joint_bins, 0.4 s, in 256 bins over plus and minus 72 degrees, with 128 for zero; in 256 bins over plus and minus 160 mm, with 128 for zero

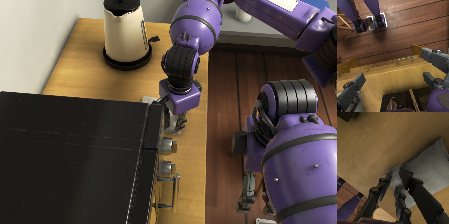R joints 126 64 -83 114 97 -84 -136, 537 -59 24, 2 -3 -100, 56 -83 3, 25. L joints 130 95 -61 141 123 -96 80, 363 177 156, 0 0 -100, 0 100 0, 128. Torso joints 313. Camera 515 506 756, 5 -64 -77, -100 -10 1

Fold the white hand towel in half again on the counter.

130 129 130 129 130 126 128 49 128 128 128 128 128 128 128 255 128
